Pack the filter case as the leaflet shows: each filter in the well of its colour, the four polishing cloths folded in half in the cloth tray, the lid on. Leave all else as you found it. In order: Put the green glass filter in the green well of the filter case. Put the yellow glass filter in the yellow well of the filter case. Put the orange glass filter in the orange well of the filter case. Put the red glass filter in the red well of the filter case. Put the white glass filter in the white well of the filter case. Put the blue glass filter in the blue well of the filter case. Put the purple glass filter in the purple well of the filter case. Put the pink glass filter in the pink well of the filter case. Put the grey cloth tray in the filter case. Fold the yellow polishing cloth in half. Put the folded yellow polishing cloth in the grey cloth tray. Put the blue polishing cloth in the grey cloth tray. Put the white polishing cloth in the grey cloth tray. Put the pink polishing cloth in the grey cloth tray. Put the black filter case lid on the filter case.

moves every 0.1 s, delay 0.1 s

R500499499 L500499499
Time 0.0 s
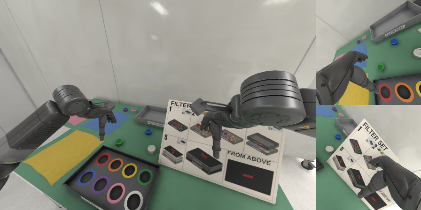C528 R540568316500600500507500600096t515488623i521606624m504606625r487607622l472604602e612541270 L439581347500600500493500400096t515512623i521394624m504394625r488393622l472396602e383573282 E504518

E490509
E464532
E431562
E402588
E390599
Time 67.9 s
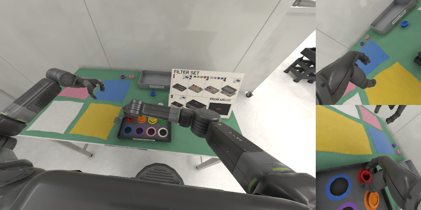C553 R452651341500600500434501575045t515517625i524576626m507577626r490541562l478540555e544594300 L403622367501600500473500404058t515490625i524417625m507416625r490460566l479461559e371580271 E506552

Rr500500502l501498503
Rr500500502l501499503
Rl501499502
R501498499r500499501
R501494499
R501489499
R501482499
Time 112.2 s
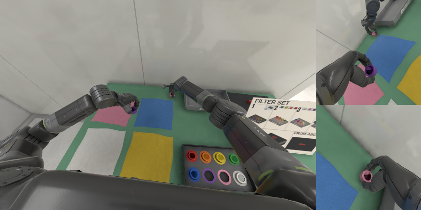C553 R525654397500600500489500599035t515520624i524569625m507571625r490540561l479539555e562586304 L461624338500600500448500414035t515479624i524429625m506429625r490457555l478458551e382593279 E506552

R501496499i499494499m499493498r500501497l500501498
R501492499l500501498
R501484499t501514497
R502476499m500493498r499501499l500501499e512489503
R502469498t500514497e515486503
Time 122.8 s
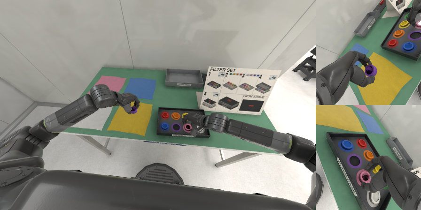C553 R544648324500600500453500588045t515517625i524577626m506576626r490541566l479539559e621583263 L461623338500600500448500414035t515479624i525428625m505428625r490457555l478458551e382593280 E506552

R501471499
R508468499500502500500t500495500i500505500m500505500e509481497
R519469498500506500500t500493500i500506500m500507500
R529473497500509500500
R535476496500511501500t500497500
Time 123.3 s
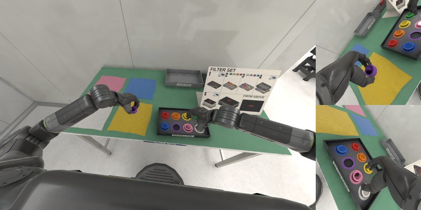C553 R549634324500600500458500591055t515512625i524582626m506582626r490540566l479539559e625576261 L461624338500600500448500414035t515479624i524429625m505429625r490457555l478458551e382593279 E506552

R539477496500513501500 L503499499
R540478495500513500500 L507500498
R540478496500513500500 L514502497500501500500
R539479496500512500500 L523504495
R535481497500511500500 L530506494500502500500
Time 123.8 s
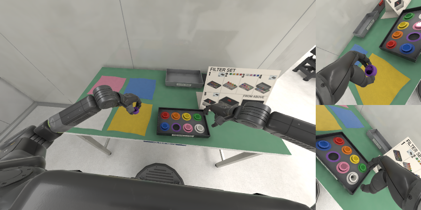C553 R568623322499600501478499598058t515510625i524583626m506583626r490540566l479539559e632565247 L465624337500600500448500415035t515479624i524429625m505429625r490457555l478458551e384595281 E506552

R530484497500510499500 L536506493
R523487497500508500500 L537507493501502500500
R516491498500505500500 L538507492500502500500
R508494499500503500500 L536508492500502500500
R503497500 L537507492500502500500
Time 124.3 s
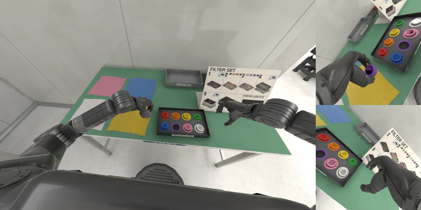C553 R580616321499600501492499600058t515510625i524583626m506583626r490540566l479539559e634559237 L483628334500600500445500417035t515479624i524429625m505429625r490457555l478458551e397604288 E506552

L537508493500502500500
L537507493500502500500
L537507492500502499500
L536507492501502499500
L536507492501502500500
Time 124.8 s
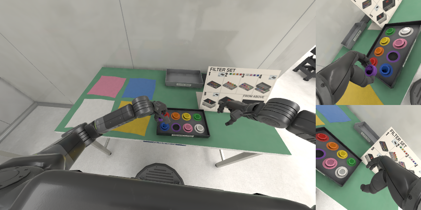C553 R581616321500600501493499600058t515510625i524583626m506583626r490540566l479539559e634558236 L501632330500600500442500418035t515479624i524429625m505429625r490457555l478458551e413610292 E506552

L536507493500502500500
L536507493500502500500
L535508492500502499500e530503504
L530510493
L523514495500501499500
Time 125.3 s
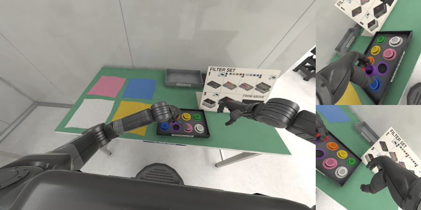C553 R580616321500600501492499600058t515510625i524583626m506583626r490540566l479539559e634558236 L520636326500600500439500420035t515479624i524429625m505429625r490457555l478458551e429614295 E506552

L514519496500501500500
L506522498
L501521499t500486498m501507498
L499516500
L499510500
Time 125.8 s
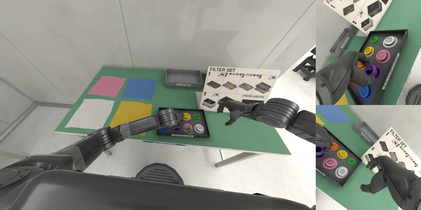C553 R580616321500600501492499600058t515510625i524583626m506583626r490540566l479539559e634558237 L525645325500600500439500421035t515479624i524429625m506429625r490457555l478458551e434616292 E506552

hold
hold
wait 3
R498499500 L498499500
L497499501
hold
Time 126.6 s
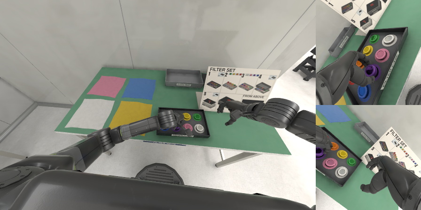C553 R580616321500600501493499600058t515510625i524583626m506583626r490540566l479539559e634558237 L525648325500600500439500421035t515479625i524429625m506429625r490457555l478458551e434617291 E506552

L498499501
hold
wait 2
L500502499
L501505499
L501506499t502485497
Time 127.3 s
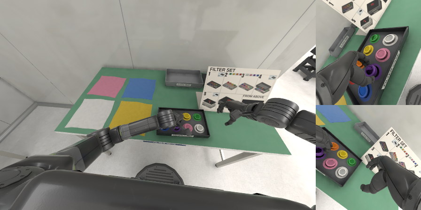C553 R580616321499600501492499600058t515510625i524583626m506583626r490540566l479539559e634558237 L525648326500600500439500421035t515479625i524429625m506429625r490457555l478458551e433617291 E506552

L500505499
hold
hold
hold
L499500500t501489497i499506499m500505498
Lt500496500i500502500m500502500
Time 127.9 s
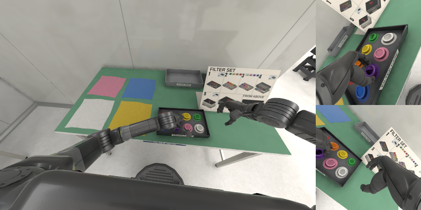C553 R580616321500600501492499600058t515510625i524583626m506583626r490540566l479539559e634558237 L525651325500600500439500421035t515479625i524429625m506429625r490457555l478458551e434618290 E506552

Lt500501500i500499500m500499500
Lt500501500i500499500m500499500
Lt500501500i500498500m500498500
Lt500502500i500498500m500497500
Lt500503500i500497500m500496500
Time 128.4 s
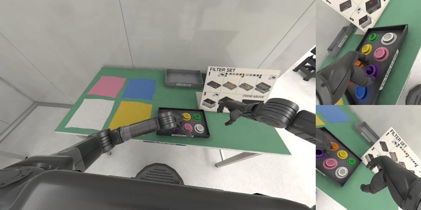C553 R580616321500600501492499600058t515510625i524583626m506583626r490540566l479539559e634558237 L525651325500600500439500421039t515481625i524427625m506427625r490457555l478458551e433618290 E506552

Lr500502502l500501502
Lt500501500r500501503l500501503
L499499500r500502507l501503504
Ll501501505
Lt500499500
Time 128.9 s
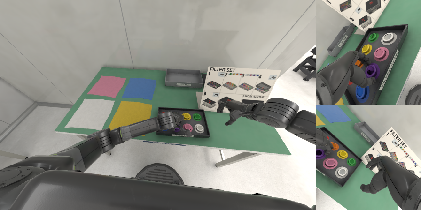C553 R580616321499600501492499600058t515510625i524583626m506583626r490540566l479539559e634558237 L525651325500600500439500421045t515484625i524424625m506423626r490459559l478460554e433618290 E506552

Lr500500502l500499503
Lr500500502l500500502
Lr500500502
Lr500500502
L499497500
L499492500
